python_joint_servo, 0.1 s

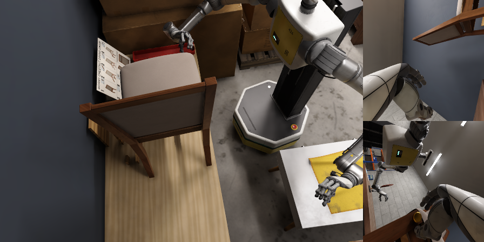R joints 30 55 -45 76 -3 87 32, 561 -241 398, 23 96 -16, -54 26 80, 50, tips 13 18 134, 26 83 135, 7 84 136, -11 43 71. L joints -49 47 22 103 41 46 -19, 309 729 368, 87 48 -13, -37 43 -82, 57, tips 13 -14 134, 25 -87 135, 6 -88 135, -11 -89 131. Torso joints 683. Base. Camera 825 748 1598, -6 -44 -90, -93 34 -10
right.servo_j([0.517, 0.965, -0.780, 1.328, -0.046, 1.514, 0.552])
right.gripper.move(0.050)
right.move_thumb(0.013, 0.018, 0.134)
right.move_index(0.026, 0.083, 0.135)
right.move_middle(0.007, 0.084, 0.136)
right.move_ring(-0.011, 0.043, 0.071)
left.servo_j([-0.849, 0.814, 0.385, 1.790, 0.719, 0.795, -0.339])
left.gripper.move(0.057)
left.move_thumb(0.013, -0.014, 0.134)
left.move_index(0.025, -0.087, 0.135)
left.move_middle(0.006, -0.088, 0.135)
left.move_ring(-0.011, -0.089, 0.131)
torso.move(0.683)
base.move(0.000, 0.000, 0.000)

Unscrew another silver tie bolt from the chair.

right.servo_j([0.384, 0.994, -0.760, 1.512, 0.184, 1.242, 0.824])
right.move_thumb(0.014, 0.018, 0.134)
left.gripper.move(0.056)
left.move_index(0.025, -0.088, 0.135)
left.move_middle(0.006, -0.087, 0.135)
left.move_ring(-0.011, -0.088, 0.131)
